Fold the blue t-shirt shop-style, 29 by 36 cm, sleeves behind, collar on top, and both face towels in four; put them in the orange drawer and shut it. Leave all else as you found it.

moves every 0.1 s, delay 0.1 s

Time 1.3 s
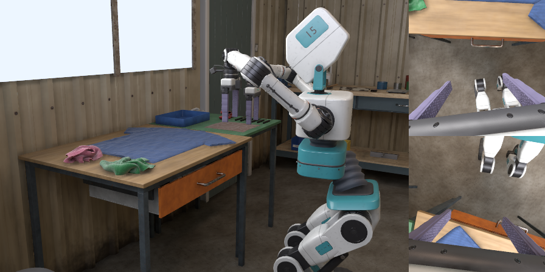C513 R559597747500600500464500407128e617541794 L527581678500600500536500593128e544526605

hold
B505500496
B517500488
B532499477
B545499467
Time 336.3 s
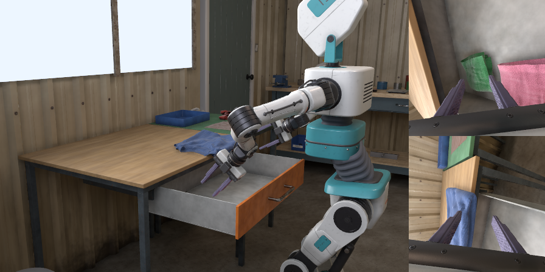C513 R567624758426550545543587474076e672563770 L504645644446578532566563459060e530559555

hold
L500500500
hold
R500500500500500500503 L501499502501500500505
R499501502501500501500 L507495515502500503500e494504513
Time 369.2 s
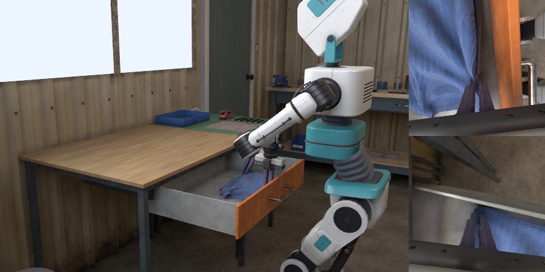C513 R553669763465591521578541452008e639570766 L571668681496600502585505447018e540594613

R500494500 L503499498
R501494499501500500506 L503499498499499498500
R502491498 L502496499499499498500
R502488497500500500512 L501492500499500499500
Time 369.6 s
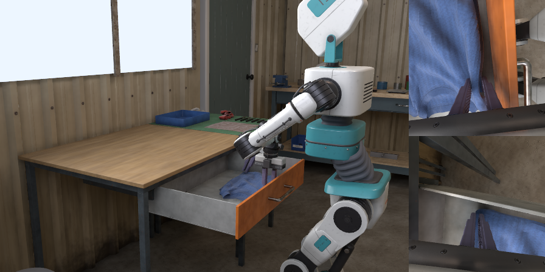C513 R553666763465591522578541453014e640568767 L572667681499600501586501448027e540594613

R503488496 L501491500
R504487495500500499510 L500489500499500499504
R507481491499500498500 L497477500500500501500
R511475487498500497508 L492465501502500503507
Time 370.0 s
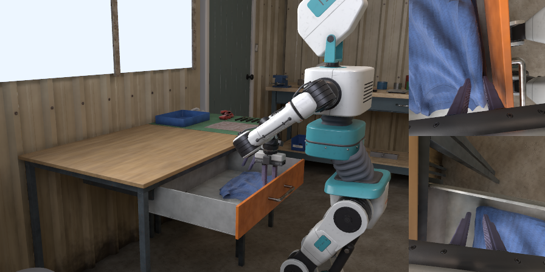C513 R555659760466592521578540452030e642565768 L572660681499600500585501448031e538592614

R516472484497500495500 L484465502502500503500
R519472482496500494507 L476471503502500503508e486481498
R520473482496500494500 L473473504502500503500
R520473482496500494508e506483504 L472473504501500503507
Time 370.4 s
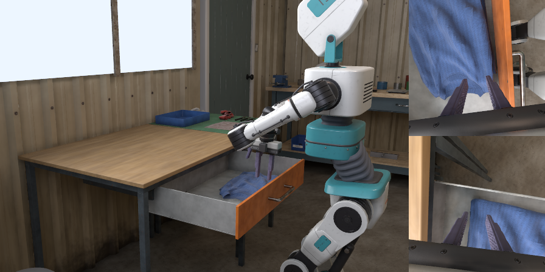C513 R563646753473595517581532451045e646559771 L562646682494600504585507448046e532584612

R520472482496500493500 L472474504501500503500
R520472482496500493507 L472474504502500503508
R520473481497500494500 L472474504502500503500
R519475483497500494500 L474475504501500503500
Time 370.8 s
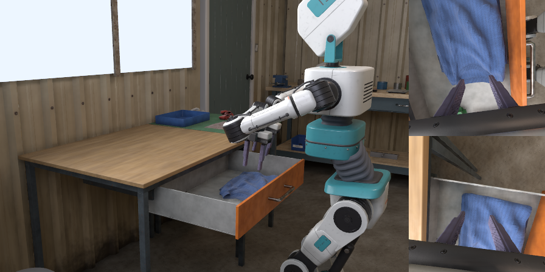C513 R572634745482598512584521449060e649553772 L550634684490599506585512448061e528577610

R512485490 L483485502
R504495497
L500500500
hold
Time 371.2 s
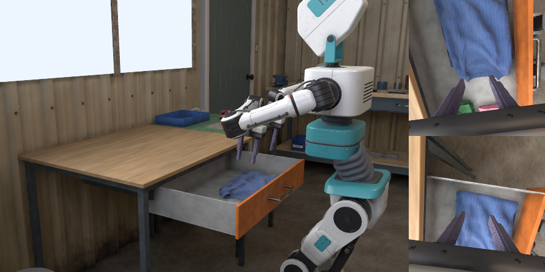C513 R575630742485598510584518449060e649551772 L546630684488599506585514448061e527575610

hold
hold
R499501500
L501501500
hold
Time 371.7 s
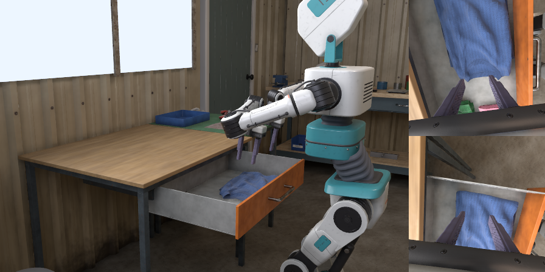C513 R575630742485598510584518449060e649551772 L546631684488599507585514448061e527575610

hold
hold
L496500497502493499500
L493501494503485499500
L492501493503482499500
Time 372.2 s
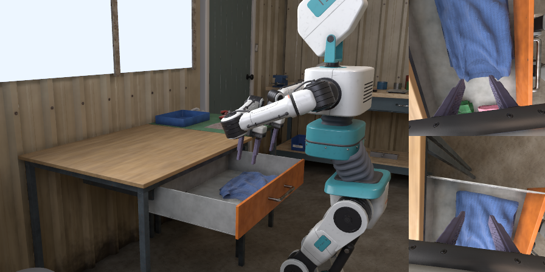C513 R575630742485598510584518449060e649551772 L545631683488599507588514455061e527576608

L493500493503482499500
R500500500 L493500493503483499500
L492501493503483498500
L492501493503482498500
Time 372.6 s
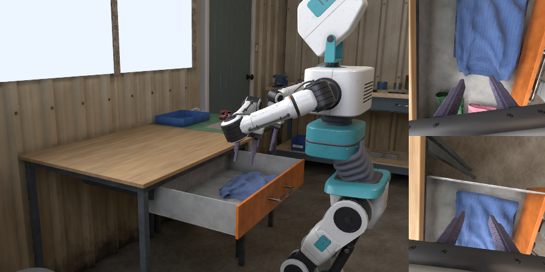C513 R575630742485598510584518449060e649551772 L542631680488599509597514481061e527578603

L492501493503482499500
L493501493503483499500
L493501492503483499500
L492500493503482499500
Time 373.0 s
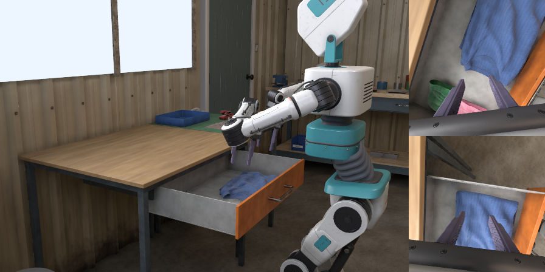C513 R575630742485598510584518449060e649551772 L538631677487599510599512509061e528580598

L492501493503482498500
L492501493504483499500
L493501493503483499500
L493500493503482498500
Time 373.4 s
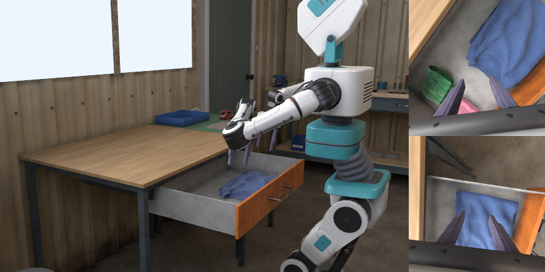C513 R575630742485598510584518449060e649551772 L535632674486598512593509536061e528582594

L492500493503482499500
L492501493503483499500
L492501493503483499500e501501490
L493501493503483498500
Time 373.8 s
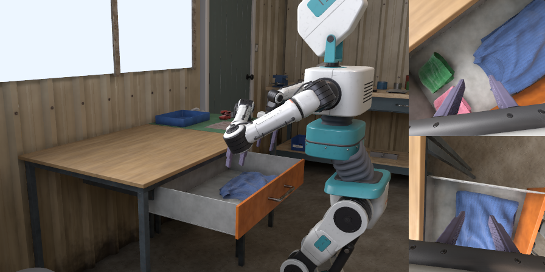C513 R575630742485598510584518449060e649551772 L531632671485598513580504560061e529584590

L493500493503483498500
L492501493503482499500
L492501493503482499503
L493501493503483499500
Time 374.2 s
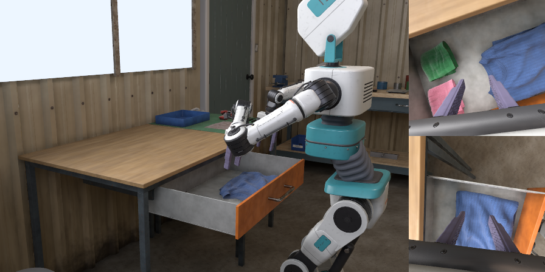C513 R575630742485598510584518449060e649551772 L528632668484598513561499580061e530585586

L493500493503483499500
L493500493503483499500
L492501493503483499500
L493501493503482498500
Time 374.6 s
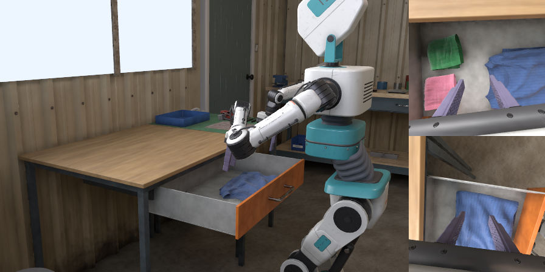C513 R575630742485598510584518449060e649551772 L525632664482597513538494592064e532587583

L493500493504482498500
L492501493503483499500
L492501493503483499500
L493501493503483499500
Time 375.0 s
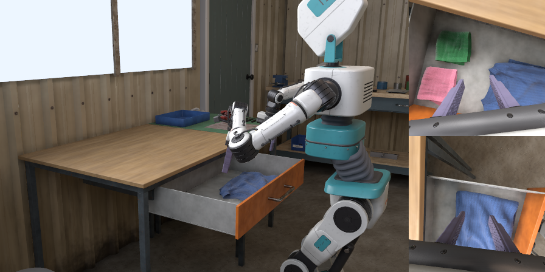C513 R575630742485598510584518449060e649551772 L521633661481597513511489599064e534589580

L493500493503482499500e502501494
L492500493503482499500
L491502493503485499500
L487507492500497501500
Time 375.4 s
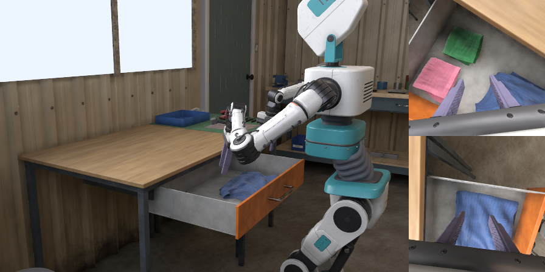C513 R575630742485598510584518449060e649551772 L518633658479597513484484597064e535590577

L482511492498510503500
L480514493497516504500
L479515492497517505500
L479514492497517505500
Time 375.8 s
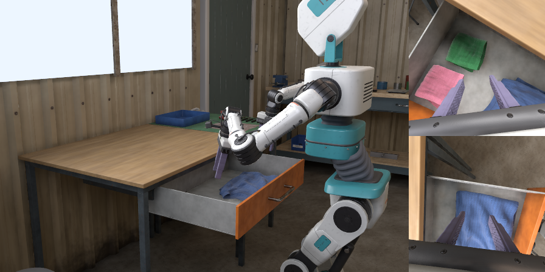C513 R575630742485598510584518449060e649551772 L510638655477596513499486599064e535587572

L480513492497516505500
L480514493497516505500
L480514493497516504500
L479514492497516504500
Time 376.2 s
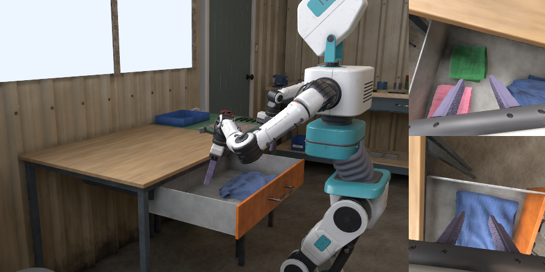C513 R575630742485598510584518449060e649551772 L501644651473595515524492597064e535585568

L479513492497516505500
L480514492497516505500
L481513493497515504500
L489508496498509503500
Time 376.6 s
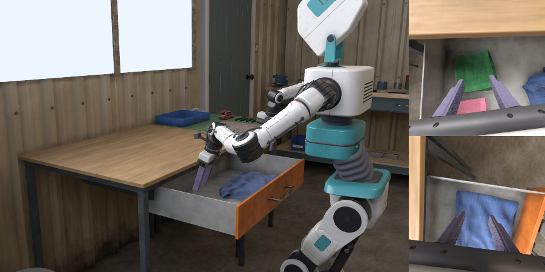C513 R575630742485598510584518449060e649551772 L492650648471594517548499588064e535584565

L496502499
hold
L500499500500500500500
hold
hold
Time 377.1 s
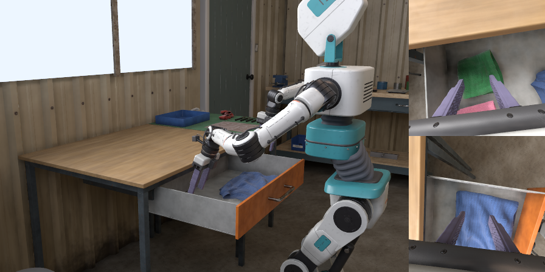C513 R575630742485598510584518449060e649551772 L490652647470594518552501585064e535584565

L499508501
L497516502
L497519503500500499500
L497518503
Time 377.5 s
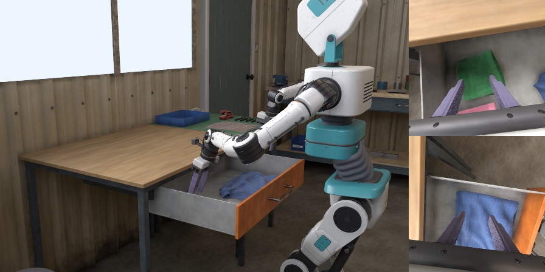C513 R575630742485598510584518449060e649551772 L489657648471594518552500585064e536586567

L497517503
L497517503
L496518503
L497517503501500500500e500503505
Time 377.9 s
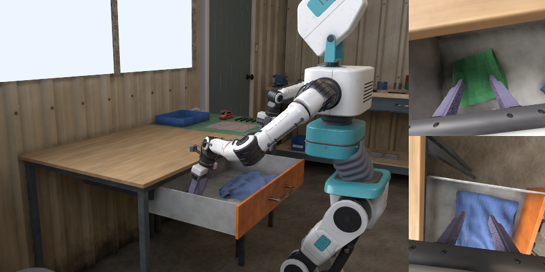C513 R575630742485598510584518449060e649551772 L487665649471594518552500585064e537589570

L499510502
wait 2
L500501499
L500502499
L500503500
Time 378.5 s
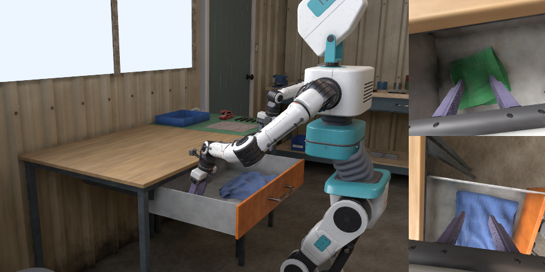C513 R575630742485598510584518449060e649551772 L487667650471594518552499585064e536589570

L500504500
L500504499
hold
L500503499
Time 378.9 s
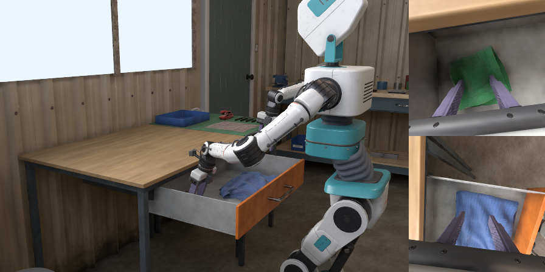C513 R575630742485598510584518449060e649551772 L487668650471594519552499585063e537589570

L500504499
L500504499499500500500
hold
hold
hold
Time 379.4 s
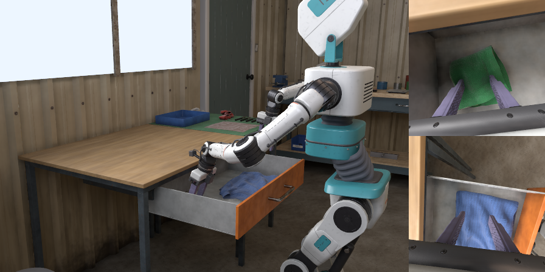C513 R575630742485598510584518449060e649551772 L487668650471594518552500585063e537589571

L500504499
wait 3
L501500498
L501496497
L501494497
L502490497499500499500
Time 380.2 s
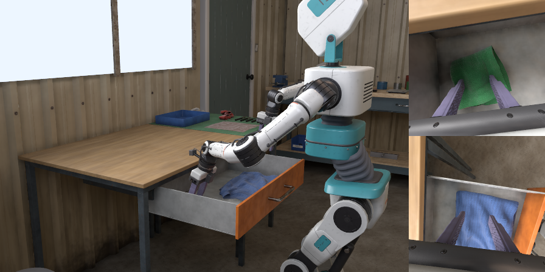C513 R575630742485598510584518449060e649551772 L487666649471594518552500585064e536588570

L507483495498500498500
L512475492498500497500
L514471491497500496500
L514472491497500496500
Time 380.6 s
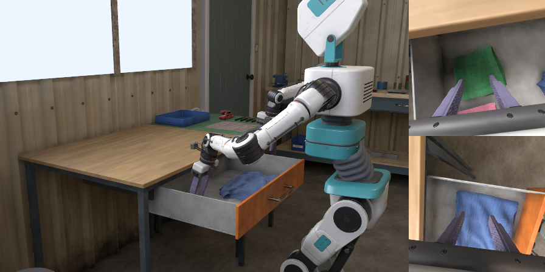C513 R575630742485598510584518449060e649551772 L492656646475596515552501585064e535584566

L514472490498500496500
L514474491498500496500
L509484494
hold
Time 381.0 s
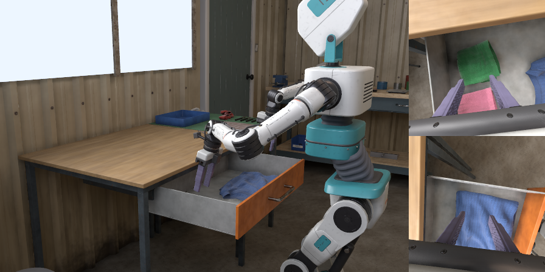C513 R575630742485598510584518449060e649551772 L497646643479597512552500585064e534580563

hold
hold
L497512503497500495496
L494523504494500490491
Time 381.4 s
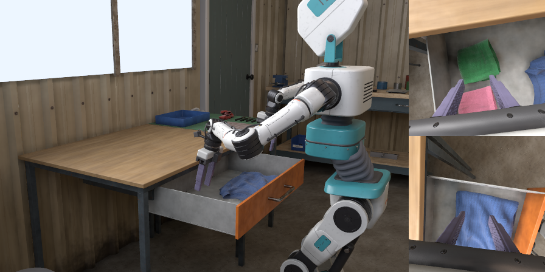C513 R575630742485598510584518449060e649551772 L497648643482598511552500585064e534581565

L494527505494500489500
L495525505494500490500
L497521503
L500517501499500499500
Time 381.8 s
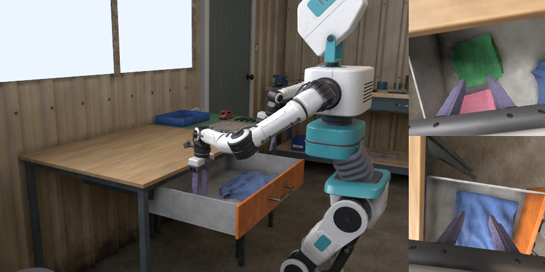C513 R575630742485598510584518449060e649551772 L495659645496600502552500585055e532585577

L500515499
L500515499
L500515500
L500514500
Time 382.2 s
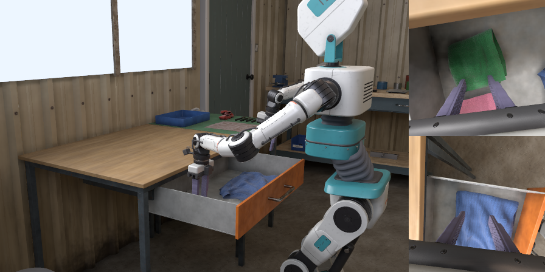C513 R575630742485598510584518449060e649551772 L495666644496600502552500585055e533587578

L500508501
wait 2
L500501499
hold
L500502500
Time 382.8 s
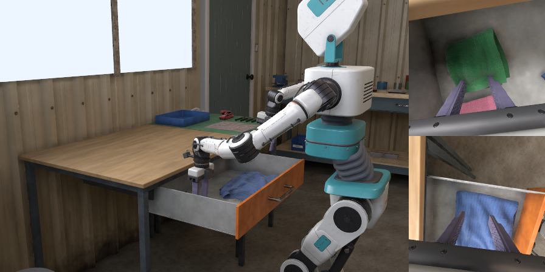C513 R575630742485598510584518449060e649551772 L495668645496600503552500585055e534588578

L500503500
L500504499
hold
L500503499
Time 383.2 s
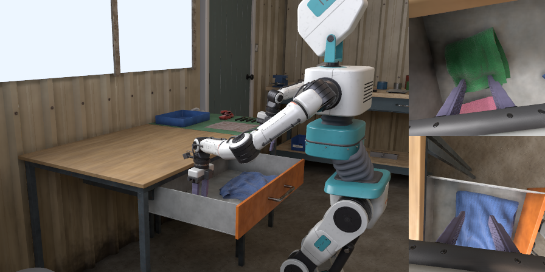C513 R575630742485598510584518449060e649551772 L494669645496600503552500585055e534588578

hold
L501503499
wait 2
L501503498
L504503497
L506503496
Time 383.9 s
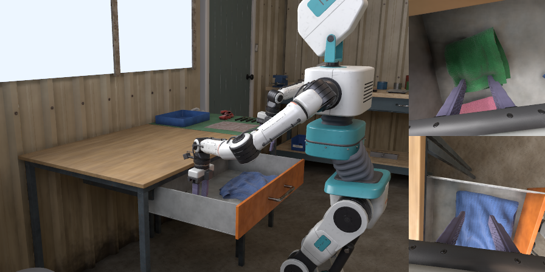C513 R575630742485598510584518449060e649551772 L495669644495600503552500585055e534588578

L506503496
L506503496
L506504496
L506504496
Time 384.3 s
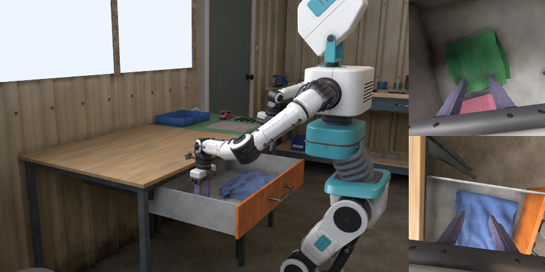C513 R575630742485598510584518449060e649551772 L497669643495600503552500585054e535589575

L506503495
L506504495
L506504496
L505504496
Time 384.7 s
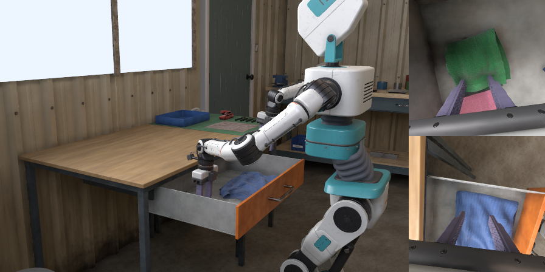C513 R575630742485598510584518449060e649551772 L499669642495600503552500585054e535589573

hold
L502503498
hold
hold
L501498499
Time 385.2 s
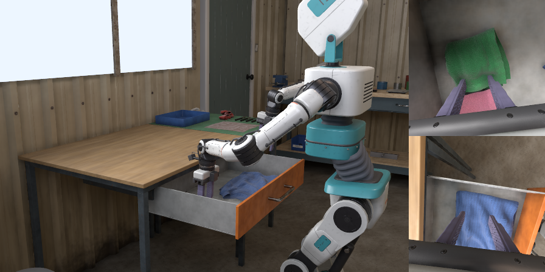C513 R575630742485598510584518449060e649551772 L500669641495600503552500585054e536589573

L501492499
L500489499
L500486499500500500505
L503479498502500503500
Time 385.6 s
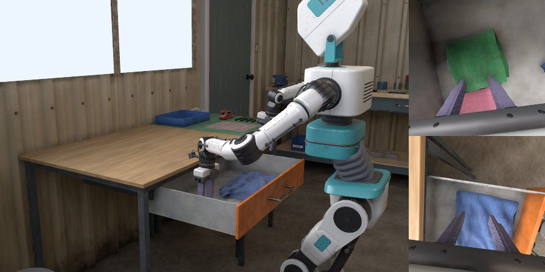C513 R575630742485598510584518449060e649551772 L500666641496600503552500585055e535587572

L506473496503500506510
L508472494504500507500
L508472493504500507506
L508471494504500506500
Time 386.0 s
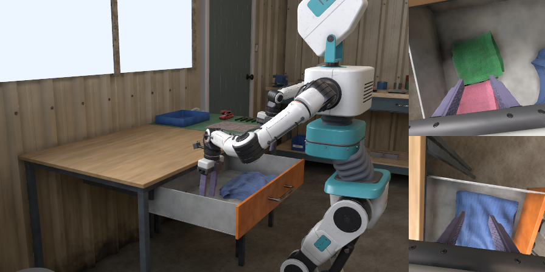C513 R575630742485598510584518449060e649551772 L503654639487599508552501585071e536583561

L508474494504500506500
L505484496
hold
hold
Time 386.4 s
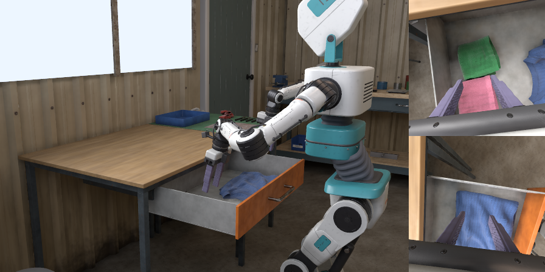C513 R575630742485598510584518449060e649551772 L506645637480597512552500585071e538579556

L500501500500500500500
L500500500
L498502500500500499488
L485510498498500493500
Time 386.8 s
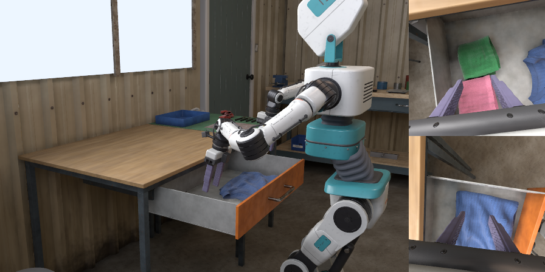C513 R575630742485598510584518449060e649551772 L505645637480597512552500585071e537579556

L471519495497500487476
L464523495496501485500
L466523495496501486500
L480521497498500491500
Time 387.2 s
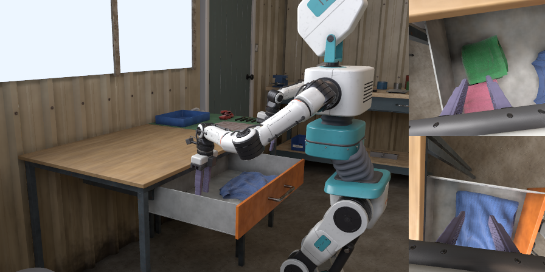C513 R575630742485598510584518449060e649551772 L493653635499600507552495585047e533582568

L493520499
L498519500
L499519501
L499519501
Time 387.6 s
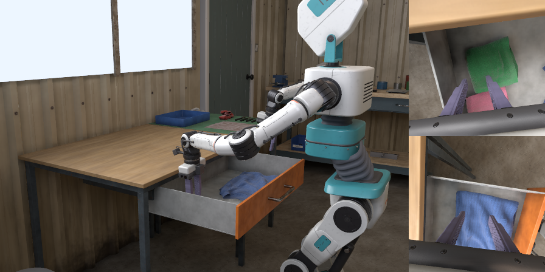C513 R575630742485598510584518449060e649551772 L489662635504600506552492585047e533585572

L499518500
L499511500
L500503500
L500500500
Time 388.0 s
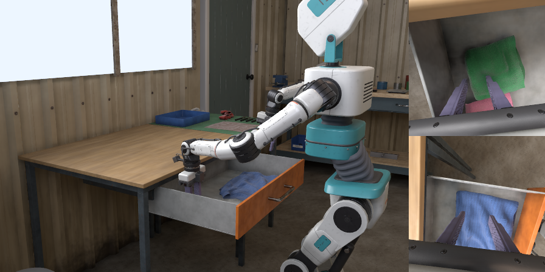C513 R575630742485598510584518449060e649551772 L489668635504600506552493585047e534586574

hold
hold
L500502500
L500504500
L500505500
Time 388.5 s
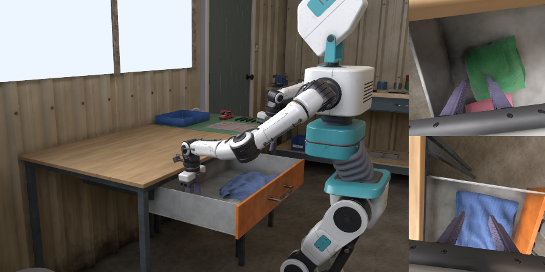C513 R575630742485598510584518449060e649551772 L489668635504600506552493585047e534587574

L500505500
L500505499
L500505499499500500500
L500505499
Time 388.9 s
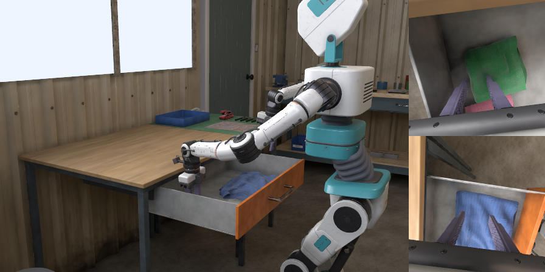C513 R575630742485598510584518449060e649551772 L489670635504600507552492585047e534587574

L500505499
L501505499
L501505499
L501505501500500499500
L502506505502501498500
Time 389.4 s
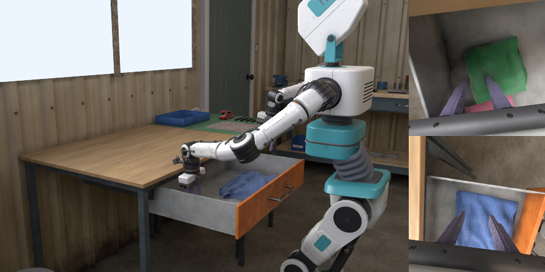C513 R575630742485598510584518449060e649551772 L489670635504600507552492585047e534587575

L503505507503501498500
L504505508502500498500
L504505508502500498500
L503505508503500498500
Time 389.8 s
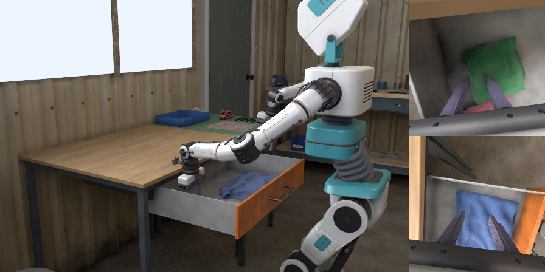C513 R575630742485598510584518449060e649551772 L490671638507599512552486584046e534588576

L503505507503500498500
L504505508503500498500
L504505508503500497500
L503505507502500497500
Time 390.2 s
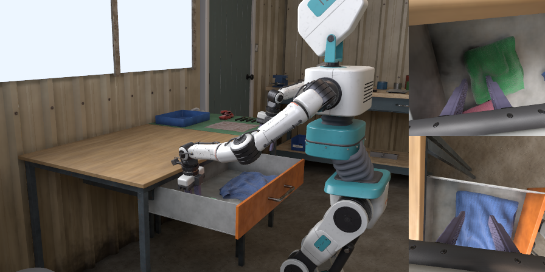C513 R575630742485598510584518449060e649551772 L490671641510598517551480583047e534589577

L503505505501500499500
L502504502
hold
hold
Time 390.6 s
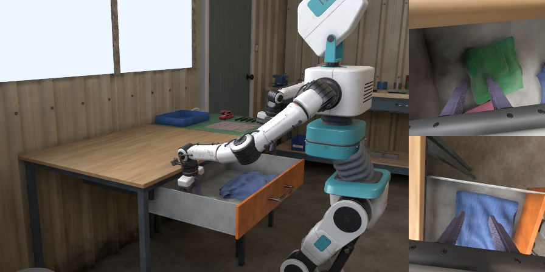C513 R575630742485598510584518449060e649551772 L491671643511597520551477583047e535589577

L501504500499500500495
L502504501
L502505501499500500492
L502504502
L502504501499501500493
L502505501
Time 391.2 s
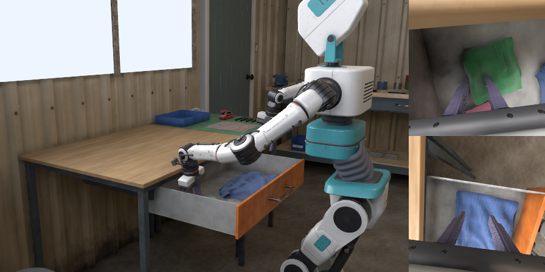C513 R575630742485598510584518449060e649551772 L491671644511597520551477583035e535589578

L502505500498500500494
L502505501
L502506500499500499496
L503506501499500499500
